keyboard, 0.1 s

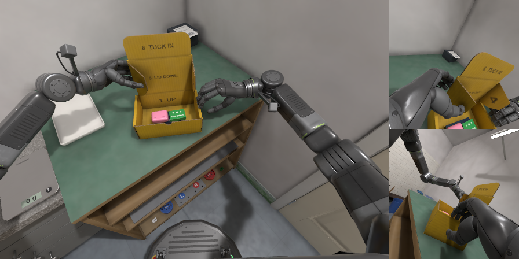R 35 453 412, -72 68 -15, -68 -73 -5, 33, tips 15 23 124, 21 70 125, 3 72 126, -13 70 122, -27 72 109. L -179 373 469, 89 44 12, 13 0 -99, 55, tips 15 -10 124, 21 -80 125, 4 -80 125, -13 -81 122, -28 -83 109. Base. Head -2 52. Camera 1365, -1 82 58, 100 1 0

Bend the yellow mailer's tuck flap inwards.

R> x14 L> a2 s2 q1 x1
